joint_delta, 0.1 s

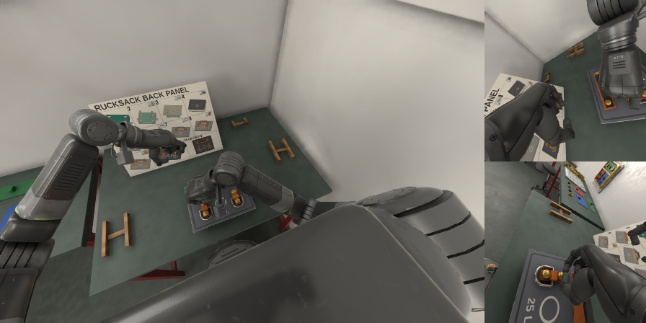R joints 15 13 -41 123 33 -87 -12, 304 20 915, 0 0 -100, 39 92 0, 0, tips 17 40 105, 21 53 107, 7 45 63, -10 43 56, -22 41 51. L joints 52 31 -46 103 73 -80 -18, 443 63 1022, 0 -1 -100, -29 96 0, 15, tips 17 -26 106, 17 -68 108, 7 -43 74, -10 -40 66, -21 -39 60. Torso joints 384. Base. Head -23 55. Camera 58 -27 1465, 53 -22 -82, -39 -92 0

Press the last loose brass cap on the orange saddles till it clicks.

R494499501485486517503500t501505497i501495497m499499504r500499503l501499503 L500500500500500500500499t500501500i500500499m500500500r500500500l500500500 B500500500
